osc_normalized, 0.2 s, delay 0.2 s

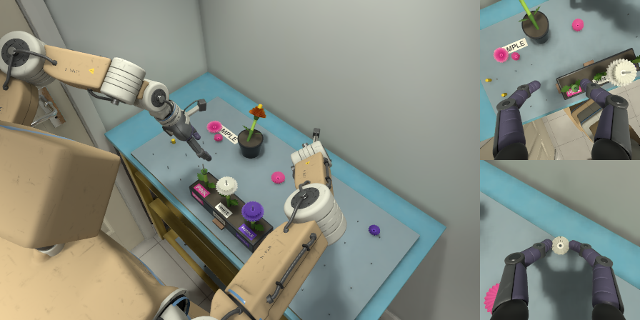R 686 -196 42, 62 18 -76, 27 -96 0, 25, tips 0 -20 146, 0 22 146. L 455 47 199, 33 -23 -91, -57 -82 0, 66, tips 0 42 146, 0 -41 147. Base. Camera -19 -393 917, 52 35 -78, 52 -86 -4

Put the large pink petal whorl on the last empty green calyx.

[-0.210, 0.090, 0.166, 0.000, 0.000, 0.000, 0.83, 0.000, 0.000, 0.000, 0.000, -0.007, 0.002, 0.216, 0.125, -0.105, -0.026, -0.051, 0.172, -0.06, 0.000, 0.000, 0.000, 0.000, 0.000, 0.000, 0.000, 0.000, 0.000]
